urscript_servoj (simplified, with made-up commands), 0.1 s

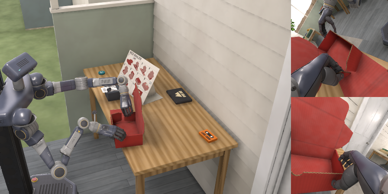R joints 23 36 -47 110 -7 -79 54, 580 -126 857, 48 17 -86, 85 -34 40, 65, tips 15 8 124, 23 91 125, 4 84 126, -13 79 122, -28 81 109. L joints 20 85 -68 37 103 -84 -85, 647 131 837, 18 1 -98, 11 99 3, 0, tips 15 -39 124, 21 -49 125, 4 -52 124, -13 -53 121, -28 -54 109. Torso joints 409. Base. Camera 547 -1663 2085, 11 84 -52, 99 -13 0
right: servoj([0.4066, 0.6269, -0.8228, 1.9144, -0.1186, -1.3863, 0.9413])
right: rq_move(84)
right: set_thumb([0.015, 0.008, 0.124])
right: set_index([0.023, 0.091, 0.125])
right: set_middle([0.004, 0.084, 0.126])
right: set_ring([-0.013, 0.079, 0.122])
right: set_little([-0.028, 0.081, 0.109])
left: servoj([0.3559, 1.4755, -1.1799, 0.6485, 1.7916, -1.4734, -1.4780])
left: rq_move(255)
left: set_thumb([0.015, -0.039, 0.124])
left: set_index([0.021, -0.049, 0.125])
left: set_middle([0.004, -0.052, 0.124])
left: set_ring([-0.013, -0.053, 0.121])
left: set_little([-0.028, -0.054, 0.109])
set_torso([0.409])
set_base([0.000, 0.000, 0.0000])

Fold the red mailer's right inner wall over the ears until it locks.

right: servoj([0.4344, 0.6223, -0.8142, 1.9095, -0.0541, -1.3693, 0.8939])
right: rq_move(93)
right: set_thumb([0.015, 0.007, 0.124])
right: set_index([0.021, 0.083, 0.126])
right: set_middle([0.004, 0.083, 0.125])
right: set_little([-0.028, 0.080, 0.109])
left: servoj([0.4085, 1.4601, -1.2083, 0.7504, 1.7966, -1.4360, -1.3924])
left: set_thumb([0.022, -0.078, 0.100])
left: set_index([0.018, -0.024, 0.111])
left: set_middle([0.004, -0.046, 0.121])
left: set_ring([-0.011, -0.045, 0.118])
left: set_little([-0.029, -0.052, 0.108])
set_base([0.000, 0.000, -0.0003])
